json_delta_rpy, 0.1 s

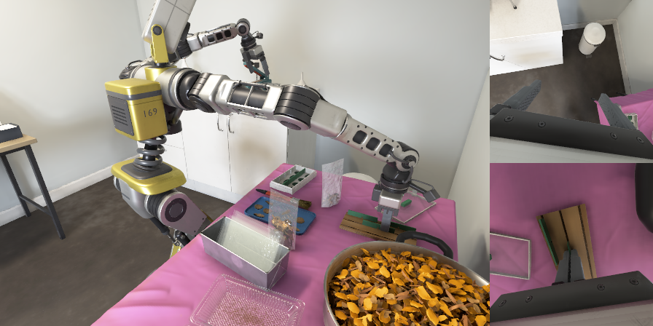R 241 -699 25, 0 0 -100, -98 -19 0, 2. L 587 53 348, 40 -8 -91, -21 -98 0, 110. Base. Camera -465 -864 520, 65 64 -42, 69 -72 -4

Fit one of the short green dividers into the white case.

{"right": {"position": {"x": 0.0, "y": 0.0, "z": 4.0}, "grip": 0.00}}
